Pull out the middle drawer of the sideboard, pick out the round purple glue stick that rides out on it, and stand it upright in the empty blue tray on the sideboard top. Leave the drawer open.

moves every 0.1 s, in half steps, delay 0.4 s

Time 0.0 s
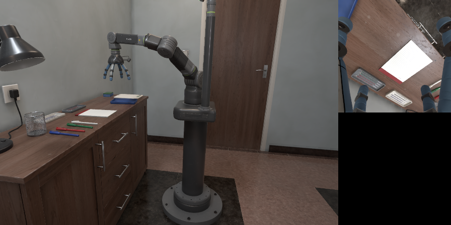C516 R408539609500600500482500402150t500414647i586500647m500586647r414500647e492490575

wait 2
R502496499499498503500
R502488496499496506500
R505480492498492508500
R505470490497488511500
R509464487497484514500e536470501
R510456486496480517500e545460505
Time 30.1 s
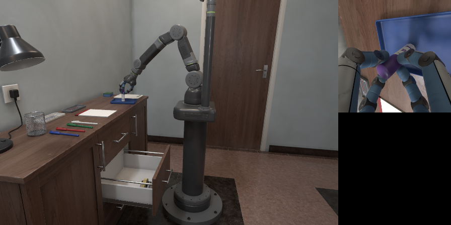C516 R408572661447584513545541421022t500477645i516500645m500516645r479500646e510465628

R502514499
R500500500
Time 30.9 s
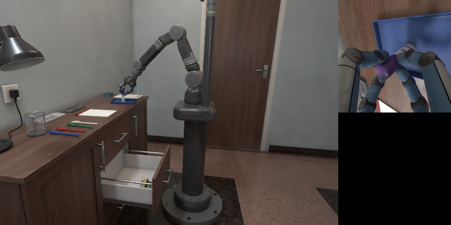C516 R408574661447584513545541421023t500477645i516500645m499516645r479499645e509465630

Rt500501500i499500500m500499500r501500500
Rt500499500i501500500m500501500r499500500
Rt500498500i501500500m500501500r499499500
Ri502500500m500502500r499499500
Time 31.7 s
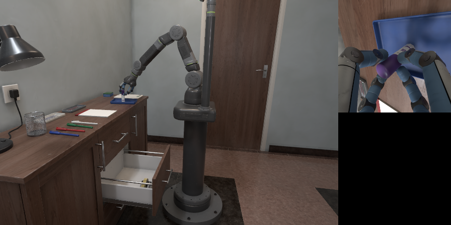C516 R408574661447584513545541421026t500475646i518500646m499517646r477500646e510465630

Rt500498501i508500501
Rm500504500
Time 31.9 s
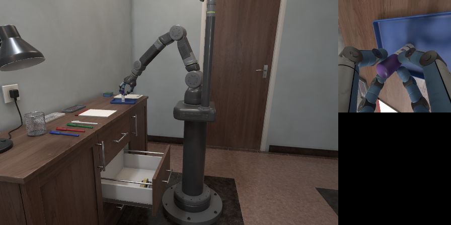C516 R408574661447584513545541421028t500474646i519500646m499518646r476500646e510465630

hold
R500496500
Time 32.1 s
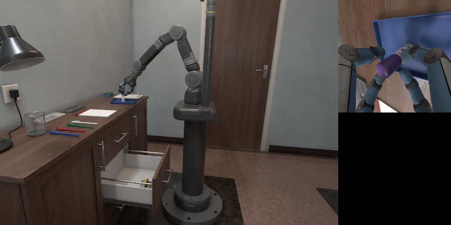C516 R408574661447584513545541421044t500467646i527500646m499527646r470499646e510465630

R504484500
R506468499
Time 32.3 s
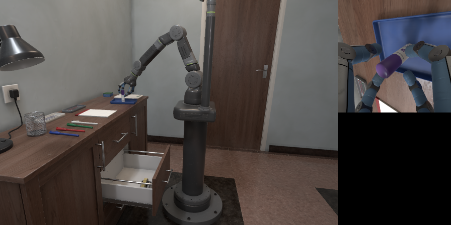C516 R408574661447584513545541421054t500464647i534500647m500534647r465500646e510465630

R511452498
R517440497
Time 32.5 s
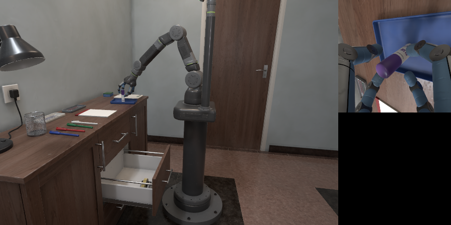C516 R408574661447584513545541421055t500464647i535500647m500535646r464500646e510465630

R529428494
R539424490
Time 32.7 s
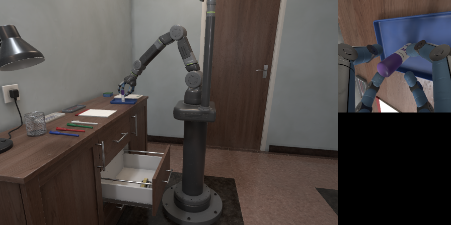C516 R408572661447584513545541421055t500464647i535500647m500535646r464500646e511464629

R549424488
R554432488
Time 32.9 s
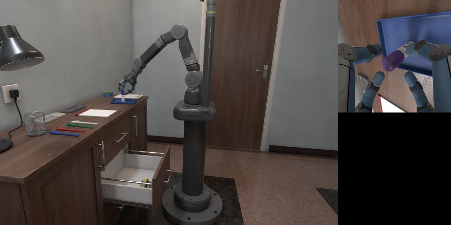C516 R409567661447584513545541421055t500464647i535500647m500535646r464500646e514463628

R554442488
R547450489
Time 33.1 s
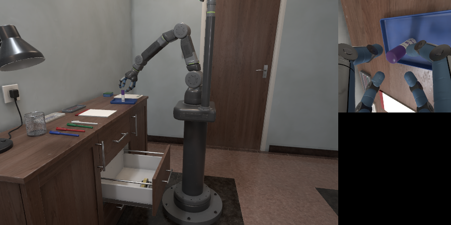C516 R411562661447584513545541421055t500464647i535500647m500535646r464500646e516462627

R541458491
R532468494
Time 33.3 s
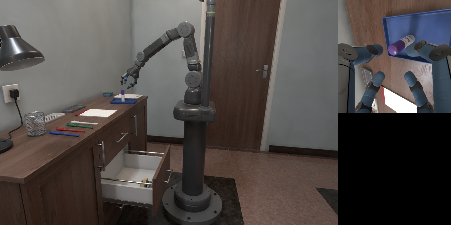C516 R415556660447584513545541421055t500464647i535500647m500535646r464500646e523460625

hold
R509492499
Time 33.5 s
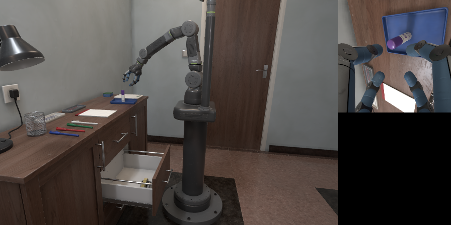C516 R420551659447584513545541421055t500464647i535500647m500535646r464500646e529459622

hold
hold
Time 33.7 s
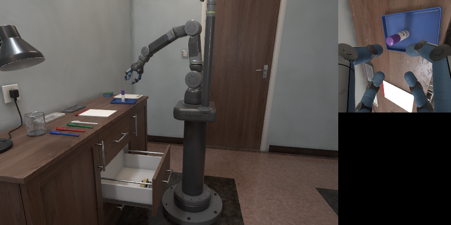C516 R423548658447584513545541421055t500464647i535500647m500535646r464500646e534458620

hold
hold
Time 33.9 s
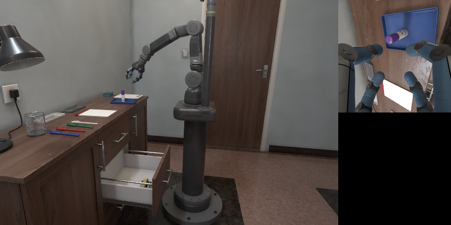C516 R425546658447584513545541421055t500464647i535500647m500535646r464500646e537458619

hold
hold
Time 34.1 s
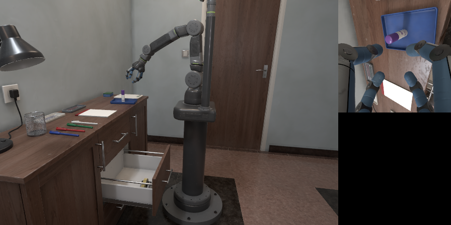C516 R425546658447584513545541421055t500464647i535500647m500535646r464500646e537458619

hold
hold
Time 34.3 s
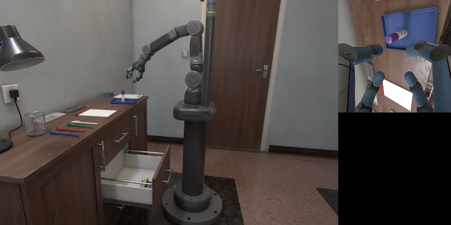C516 R425546658447584513545541421055t500464647i535500647m500535646r464500646e537458619

hold
hold
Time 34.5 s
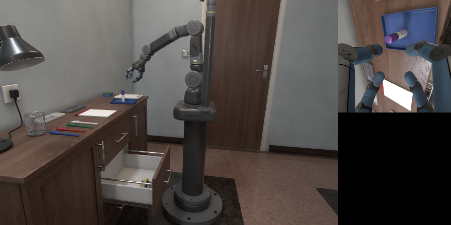C516 R425546658447584513545541421055t500464647i535500647m500535646r464500646e537458619

hold
hold
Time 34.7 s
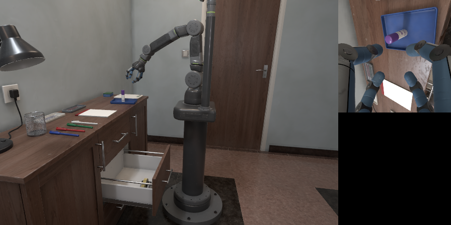C516 R425546658447584513545541421055t500464647i535500647m500535646r464500646e537458619

done
